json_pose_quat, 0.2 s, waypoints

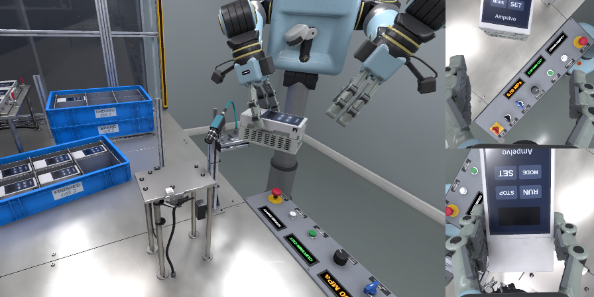R 656 -49 1263, 9 40 -91, 98 -17 2, 69. L 652 91 1311, -3 -46 -89, -100 7 0, 104. Camera 1222 16 1486, -85 -25 -47, -31 95 5
{"right": {"position": [0.656, -0.049, 1.263], "rotation": [0.128, -0.748, -0.630, -0.166], "gripper": 0.069}, "left": {"position": [0.652, 0.091, 1.311], "rotation": [0.173, 0.661, -0.711, 0.164], "gripper": 0.104}}

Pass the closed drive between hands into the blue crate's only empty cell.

{"right": {"position": [0.674, -0.092, 1.300], "rotation": [0.105, -0.785, -0.582, -0.182], "gripper": 0.059}, "left": {"position": [0.653, 0.095, 1.319], "rotation": [0.174, 0.661, -0.712, 0.163]}}
